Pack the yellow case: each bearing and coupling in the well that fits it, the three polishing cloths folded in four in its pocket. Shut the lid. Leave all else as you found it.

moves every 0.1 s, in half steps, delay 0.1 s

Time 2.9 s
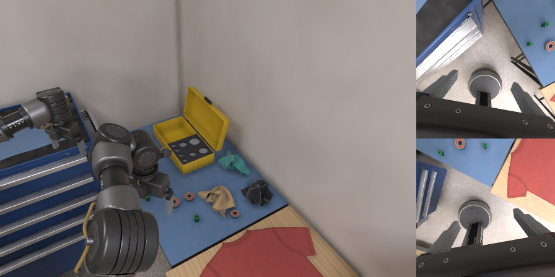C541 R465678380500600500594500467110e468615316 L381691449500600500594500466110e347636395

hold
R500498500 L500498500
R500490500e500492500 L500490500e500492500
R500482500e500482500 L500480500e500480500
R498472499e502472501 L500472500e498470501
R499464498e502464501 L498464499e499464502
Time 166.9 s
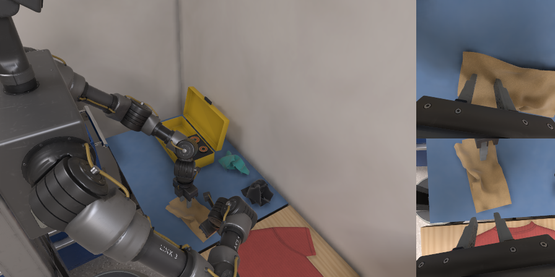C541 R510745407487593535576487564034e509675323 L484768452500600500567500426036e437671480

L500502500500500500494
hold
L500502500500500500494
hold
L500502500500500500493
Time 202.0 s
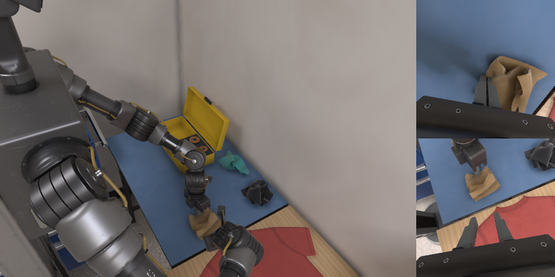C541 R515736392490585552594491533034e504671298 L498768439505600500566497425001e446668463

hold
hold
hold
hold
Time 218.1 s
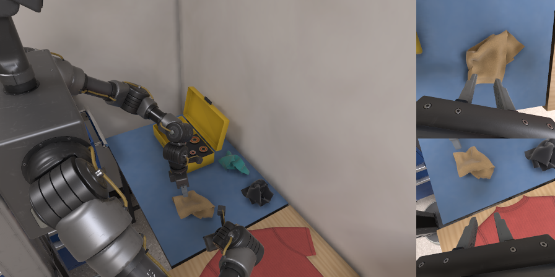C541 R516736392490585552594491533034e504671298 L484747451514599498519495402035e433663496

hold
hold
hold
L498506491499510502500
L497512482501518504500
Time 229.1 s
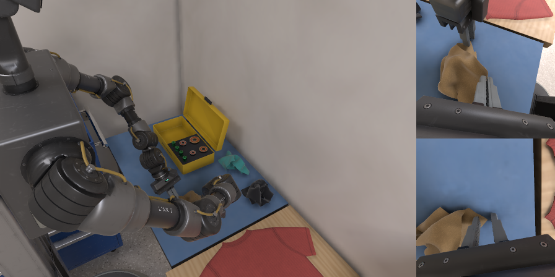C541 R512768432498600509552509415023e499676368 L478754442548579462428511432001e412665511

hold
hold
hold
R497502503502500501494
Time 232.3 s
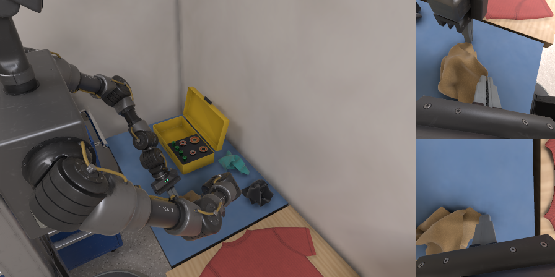C541 R512766432499600508552507415000e500675369 L478755442548579462428511432001e412665511

R501490498
R500494500
hold
R500498500500500500511
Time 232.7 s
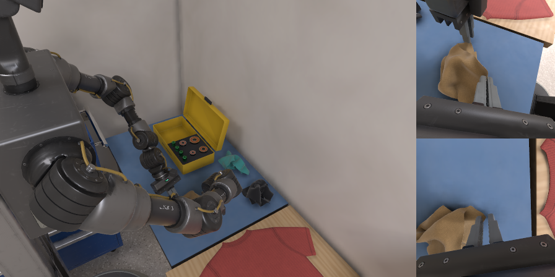C541 R512765432499600505552505415012e500674370 L478755442548579462428511432001e412665511

hold
R502498501500500500510
hold
hold
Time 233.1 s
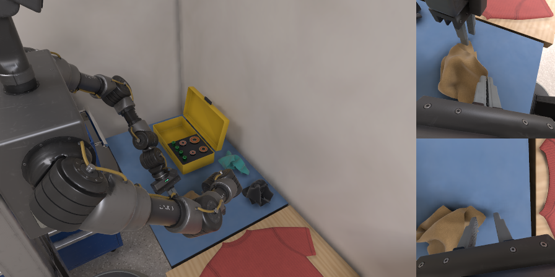C541 R512764432499600505552505415033e500674370 L478755442548579462428511432001e412665511

R500508500
R500516500
R499520498
R501516498
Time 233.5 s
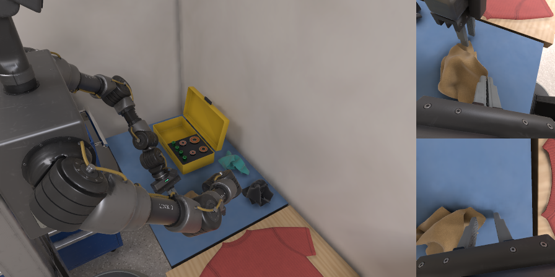C541 R512767432499600505552505415033e499674371 L478755442548579462428511432001e412665511

R500510500
hold
hold
R498494501502500501500
R497488503503500503500
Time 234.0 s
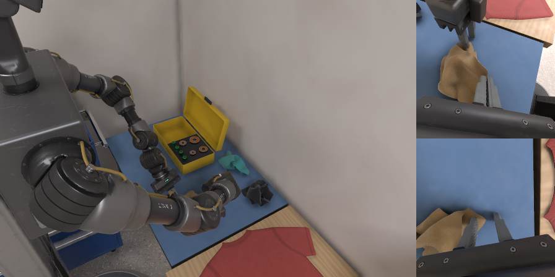C541 R512768432499600505552505415033e499674372 L478755442548579462428511432001e412665511

R494490507 L500500500
R493498511
R493508509
R497512503
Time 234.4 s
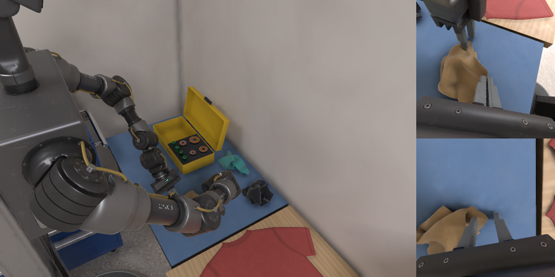C541 R511767433497600507552507415033e499674372 L478755442548579462428511432001e412665511

R500510500
R500504500500500500495
hold
R497504503500500500489
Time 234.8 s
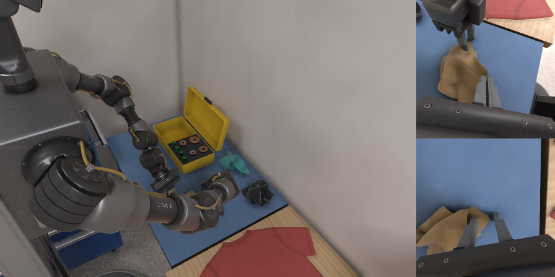C541 R511768434498600506552507415033e498674373 L478755442548579462428511432001e412665511

R494504507
R493502511502500501494
R493502509
R493502509502500501494
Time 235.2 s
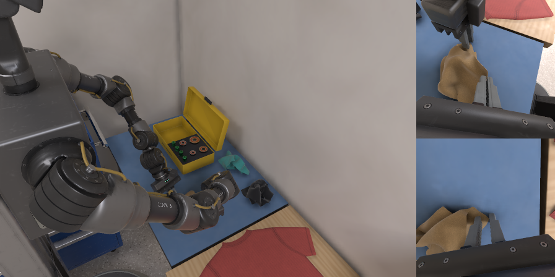C541 R511768434498600506552506415017e497674374 L478755442548579462428511432001e412665511

R496502505
R496502505500500500496
R495502509
R495502509500500500495
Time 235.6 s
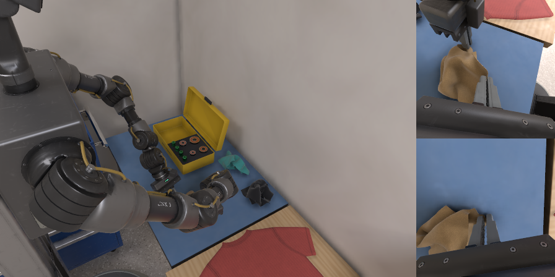C541 R510768435498600506552507415006e497674375 L478755442548579462428511432001e412665511

R496502507
R497502503
R499502502
R499502502
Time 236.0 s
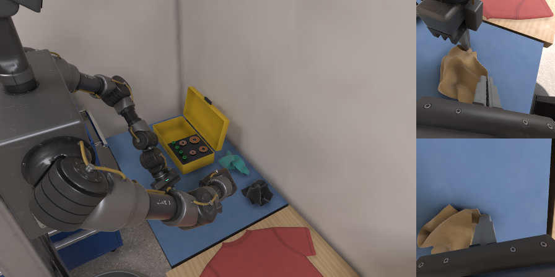C541 R509768437498600506552506415000e496674376 L478755442548579462428511432001e412665511

hold
hold
hold
hold
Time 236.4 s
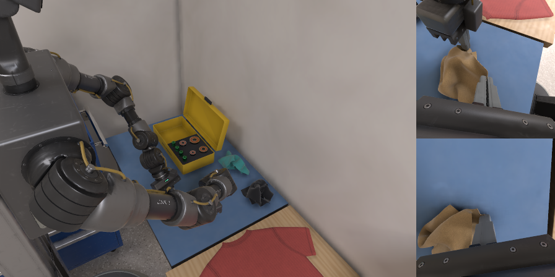C541 R509768437498600506552506415000e496674376 L478755442548579462428511432001e412665511

hold
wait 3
R501490498500500500510
R501480498498500499522
R503472497496500499500
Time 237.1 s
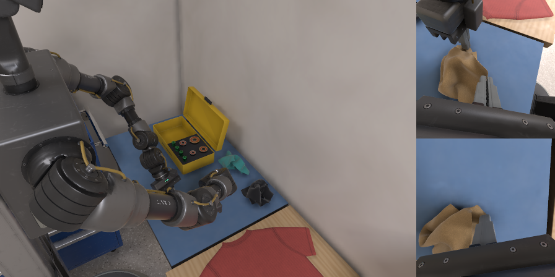C541 R509766437498600506552506415002e497674375 L478755442548579461428511432001e412665511

R503472497492500498531
R504476495492500498500
R501482496493500496500
Re506490508
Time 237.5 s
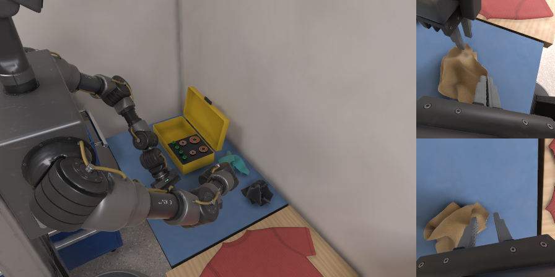C541 R509762436499600502552502415033e498672376 L478755442548579462428511432001e412665511

R500496500498500499500
hold
hold
R500508500
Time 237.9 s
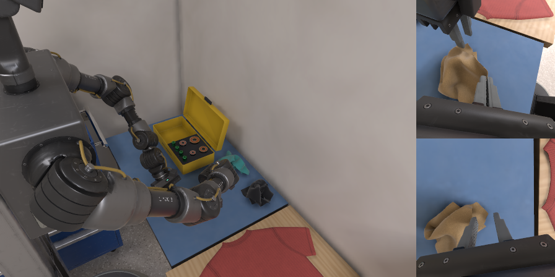C541 R510761436500600500552500414033e499671378 L478755442548579462428511432001e412665511

R498516499
R498522499
R498522499
R500522500
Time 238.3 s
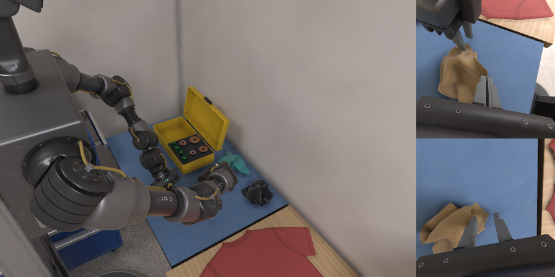C541 R510764436500600500552500414033e497671378 L478755442548579462428511432001e412665511

R500518500
R500514500
R500512500
hold
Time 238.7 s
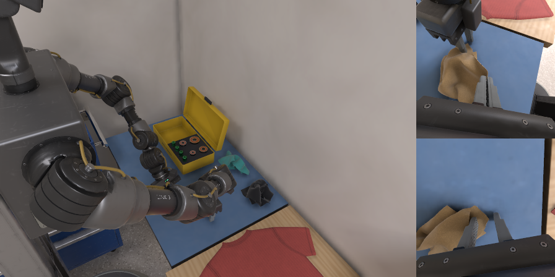C541 R509768436500600500552500415033e496671380 L478755442548579462428511432001e412665511

R500504500500500500495
R498504501
R497504503500500500490
R496504505
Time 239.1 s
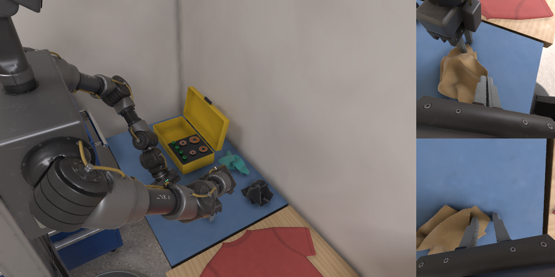C541 R509768436500600500552501415023e495671381 L478755442548579462428511432001e412665511

R496502505498502499494
R496504505
R496504505500500500500
hold
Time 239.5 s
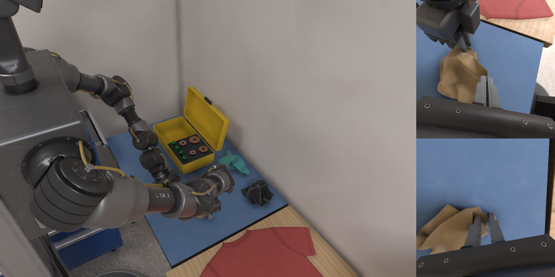C541 R509768437500600500551500414016e495671382 L478755442548579462428511432001e412665511

hold
hold
R497504503500500500496
R495504505500500500492
R494504507
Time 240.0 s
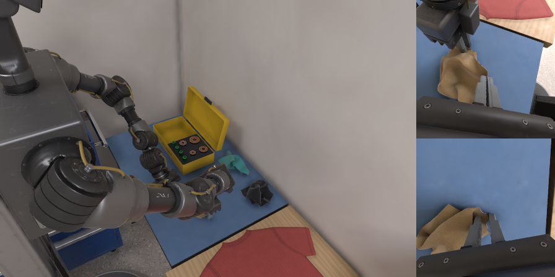C541 R508768438500600500552500414016e494671382 L478755442548579462428511432001e412665511

R494504507500500500492
R497504503
R497504503500500500495
hold
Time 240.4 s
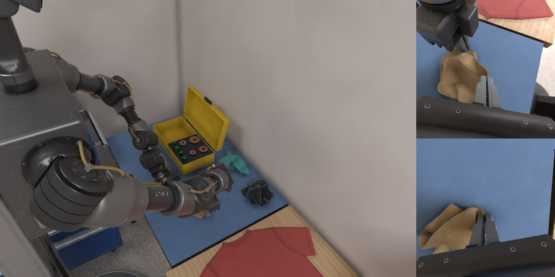C541 R508768439500600500552500414002e494670384 L478755442548579462428511432001e412665511

hold
hold
hold
R498504501
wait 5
R499490498504492499500 L498492506501502498500
R498476491511484497500 L497484510502502494500
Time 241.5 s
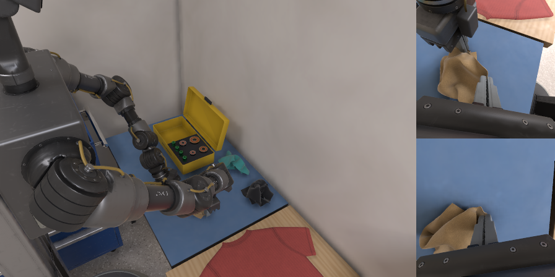C541 R508768439500600500552500415001e494671383 L478754442548579461428511432001e412664511

R500464485516476496500 L496478515502502492500
R499456481518472497500 L494476513502504492500
R499452481517470498500 L496474515502504492500
R499452481517470498500 L493474517502504492500
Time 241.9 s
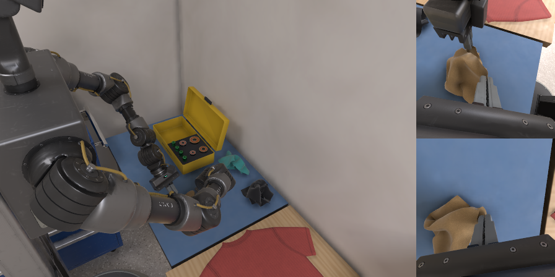C541 R507762437502600510564506424001e500674370 L477751444551577462427515433001e409663514

R498452485518470497500 L495472517502504492500
R496454484518470497500 L495472517503504490500e488480520
R497456482516472494500 L496472515502504492500e489480518
R497458481517472492500 L494472513502502492500e485484517
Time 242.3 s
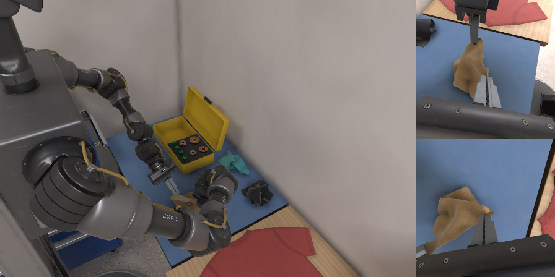C541 R507751433501597523580513442001e507675353 L476744448554575462426521436001e405658519

R495460482517472490500 L497470512502502492500
R492462483517472490500 L494472513504502495500
R492462485516472488500 L497472512502502494500
R492464485516472486500 L495472511502502494500
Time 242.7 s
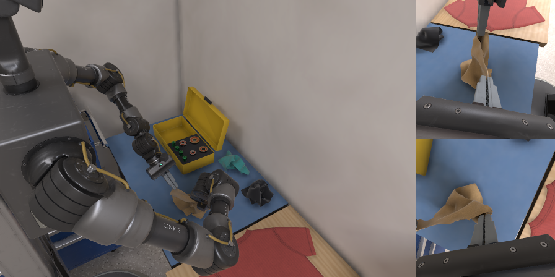C541 R506743430502594534590513458001e509674344 L475739450557573462426525437001e403656522

R490464483518472486500 L495470511502502494500
R488464482518472488500 L495468511502502494500
R490462483518472488500 L495470509502502494500
R492462485516474486500 L497470510502502494500
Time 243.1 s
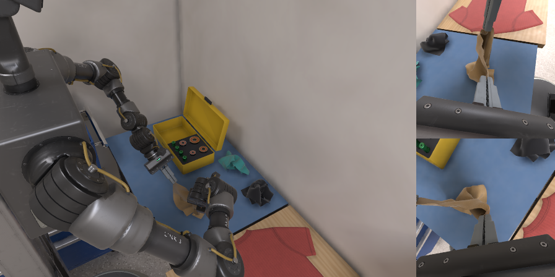C541 R504735426503589546598507480001e512673330 L474732453559571462427529438001e399652525

R490462485516474486500 L497470510502502494500
R490462485518472488500 L495470509502502494500
R490462485518472488500e506482448 L495470509502502492500
R490460485518474486500 L497468510
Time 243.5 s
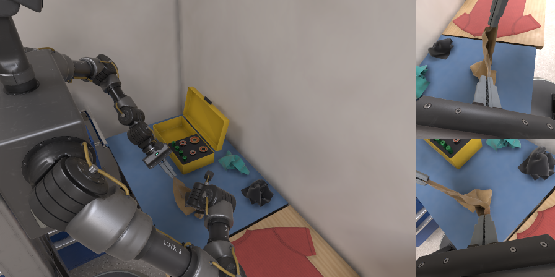C541 R502728423501583555600500497001e512671322 L473727455561569462427532440001e396650527

R490456485517476482500 L497462510502500494500
R490454485518476480500 L495456509501500496500e489472516
R489454487516478480500 L494454507501500496500e491470516
R489454487516478480500 L496452507499500496500
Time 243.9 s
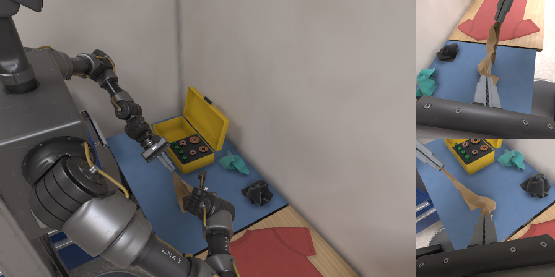C541 R500718420500575566598486516001e513667310 L472718457564567463428535440001e393644531

R491454489516478480500 L496454505499500496500
R491456489518480480500 L496454507499500496500
R491460489515482483500 L496460505501500496500
R492466490513484485500 L496466505
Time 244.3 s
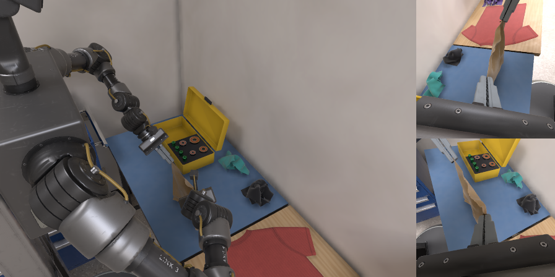C541 R498709417500567575591470527001e511665302 L471709458566565463429537440001e390639533

R493472494510488488500 L499474504501500498500
R495480495508492492500 L499480502
R499488498505494495500 L499488502
hold
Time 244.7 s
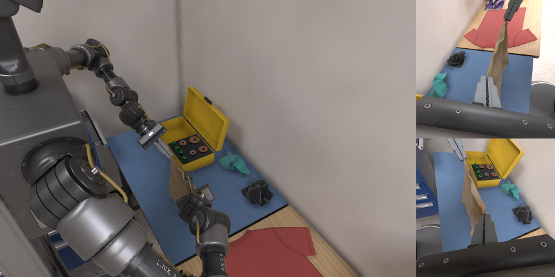C541 R496704416499562578587462532001e511664299 L471704459567565463430538440001e389637534

R500500500
hold
hold
hold
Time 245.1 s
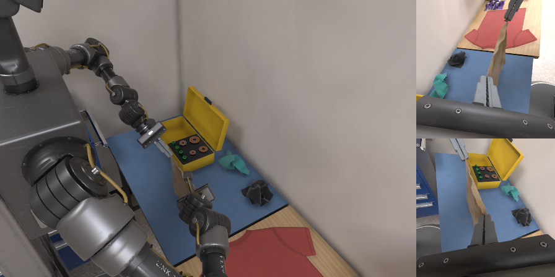C541 R497704416498561579586461533001e510664298 L471703459567565463430538440001e389637534

hold
hold
hold
hold
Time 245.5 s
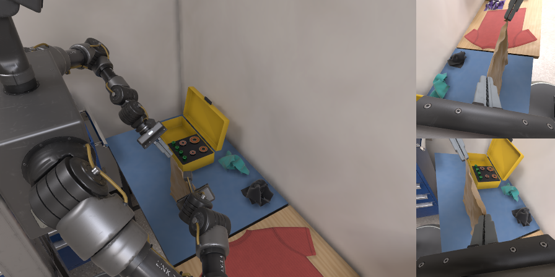C541 R497704416498561579586461533001e510664298 L471703459567565463430538440001e389637534

hold
hold
hold
hold
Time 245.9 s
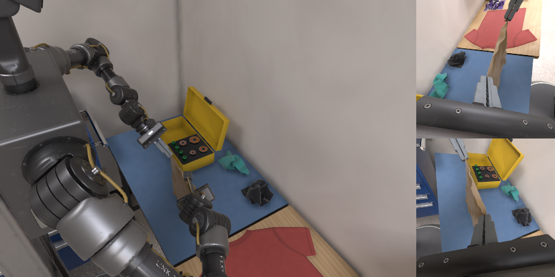C541 R497704416498561579586461533001e510664298 L471703459567565463430538440001e389637534

hold
hold
hold
hold
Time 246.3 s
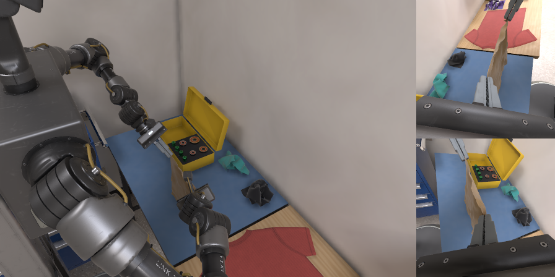C541 R497704416498561579586461533001e510664298 L471703459567565463430538440001e389637534

hold
hold
hold
hold
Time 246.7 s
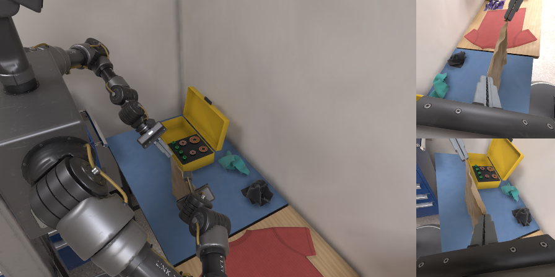C541 R497704416498561579586461533001e510664298 L471703459567565463430538440001e389637534

hold
R504514499496500501500 L501514502499500502500
R510530501491498504500 L504530507499500504500
R518542503489498503500 L511544513500502506500
R523546508489498503500 L518546517500502506500e524504494
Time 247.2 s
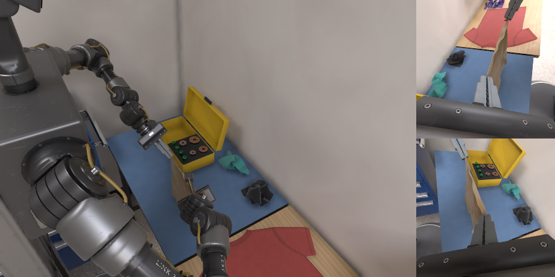C541 R498707416497564576586463535001e511664300 L471707460566566463429537440001e390638533

R527546514491500502500 L526546520502502507500e531504492
R531544517492500500500 L530542521502500507500
R533540517492500498500 L532540519505500505500
R534538520492500498500 L533540522505500505500
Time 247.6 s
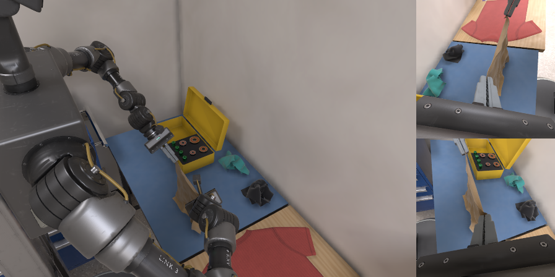C541 R503717419496569572586466537001e512666306 L477717464562569463427534441001e396640532

R536538520492500500500 L533538522505500505500
R536540520492500500500 L535538522504498507500
R536538520492500500500 L533538522506498508500
R536538520492500500500 L536538520506500508500
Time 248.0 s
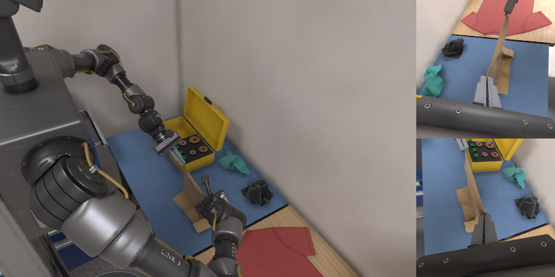C541 R511725423496573568586468539001e514668314 L484725468559573465426532441001e403642529

R536536518490500499500 L535536522506500508500
R534536520490500497500 L535536522504500507500e542502483
R536534520490500497500 L533534522504500507500
R534534520492500500500 L532534521506500508500
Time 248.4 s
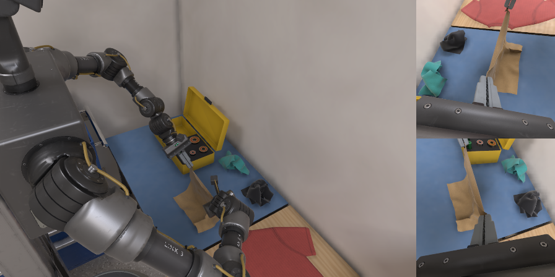C541 R518733427496577564586470541001e515668323 L491732472555577467424530443001e411643525

R531528517492500500500 L528530518
R525526513492500498500 L525526515505500505500
R520518510494500498500 L520518512503500505500
R515514506 L514512510503500505500
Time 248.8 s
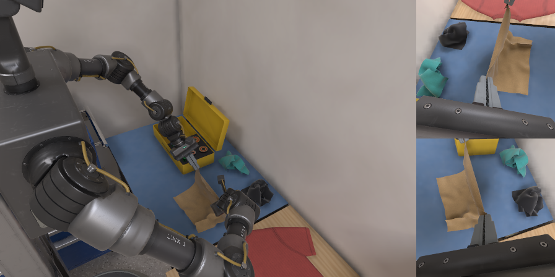C541 R524738431496580560586472543001e516668330 L497738476552580469422528444001e417645521

R510508503 L507508506
R504502501498502499500
hold
hold
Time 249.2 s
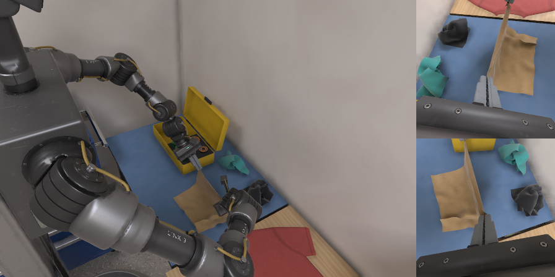C541 R525740432496581559586473543001e516668331 L499740477550581470422527444001e419645521

hold
L499500502
hold
R499502498 L496502499
R492508492 L488508490
R485516486 L480516484
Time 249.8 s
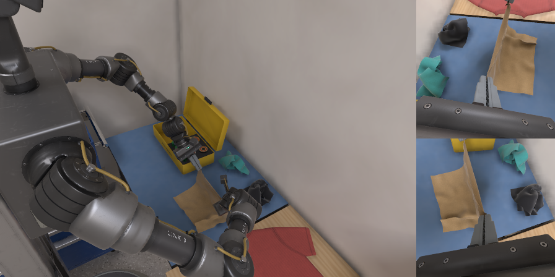C541 R525740432497581559586473542001e516668331 L498740477550581470422527444001e419645521

R478522482e494506484 L472522480
R477526479 L469526477
R475532479498498499500 L467532478501500502500
R472536482496498499500 L470534481503500503500
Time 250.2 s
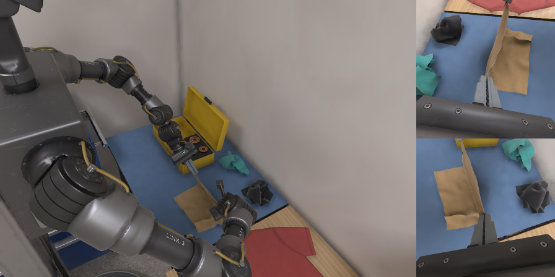C541 R521745428497581559586473542001e514671328 L493745472550581470422527444001e416650520

R469538483494500498500 L469538483505500505500e499518489
R469536483494500500500 L469538483e501518490
R470536481494500500500 L469536483503500505500
R472536482494500500500 L469536483503500505500
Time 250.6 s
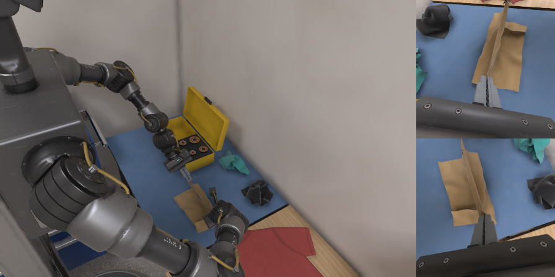C541 R515753424497583556586474544001e510674327 L487752469548583471421526444001e415654518

R470534481494500498500 L470534481505500505500
R467534478492500498500 L466534480505500505500
R467530478492500500500 L466530480504500507500
R468528479492500500500 L467526483504500507500
